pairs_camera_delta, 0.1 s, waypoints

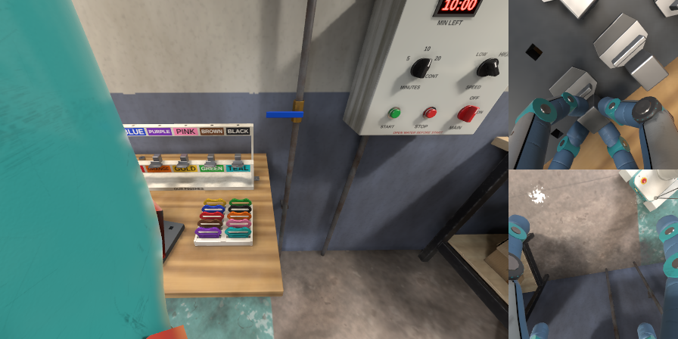R 503 -52 -38, 0 82 57, -58 -47 67, 126, tips 0 -73 123, 72 0 123, 0 72 123, -72 0 123. L -341 127 533, -1 81 58, -98 -12 16, 16, tips 0 15 123, 15 0 123, 0 -14 122, -15 0 123. Base. Head 55 35. Camera 455, 0 -82 -57

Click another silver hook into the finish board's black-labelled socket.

R: position x=+0 y=+0 z=+0 rotation rx=+0.1 ry=+0.0 rz=+0.0 thumb thumb_x=+0 thumb_y=+0 thumb_z=+0 middle middle_x=+0 middle_y=+0 middle_z=+0 | L: position x=+0 y=+0 z=+0 rotation rx=+0.0 ry=-0.4 rz=-0.3 grip=-16 thumb thumb_x=+0 thumb_y=-28 thumb_z=-20 index index_x=-37 index_y=+0 index_z=-32 middle middle_x=+0 middle_y=+37 middle_z=-31 ring ring_x=+37 ring_y=+0 ring_z=-32 | base forward=+0 left=+0 turn_left=+0.0 | head pan=-0.2 tilt=+0.1
